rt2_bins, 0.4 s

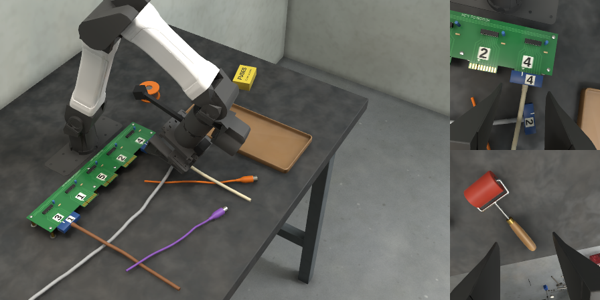R 397 -293 920, 4 4 -100, 3 100 4, 75. L 228 361 850, -50 -1 -86, 0 100 -1, 62. Camera 870 -367 1775, -38 60 -71, 84 54 0

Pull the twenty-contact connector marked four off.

0 128 128 128 128 128 128 0 115 128 111 129 130 128 44
